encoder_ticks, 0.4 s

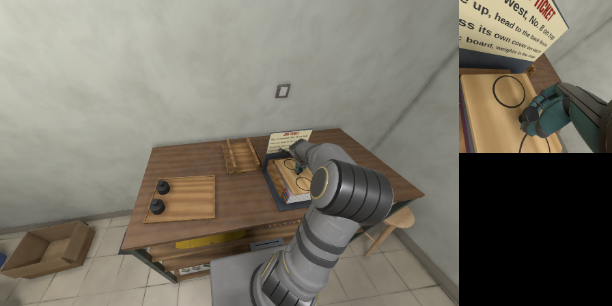R joints 51 16 26 110 -53 35 74, 448 -268 150, 0 -1 -100, 45 -89 1, 25, tips 13 16 104, 18 54 105, 3 54 106. Torso joints 577. Base. Camera 22 144 696, 73 -13 -67, -17 -99 0
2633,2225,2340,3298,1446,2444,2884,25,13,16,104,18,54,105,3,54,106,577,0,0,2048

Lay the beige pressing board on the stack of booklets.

2596,2251,2322,3306,1382,2433,2958,10,14,30,101,17,46,103,4,49,104,577,0,0,2048
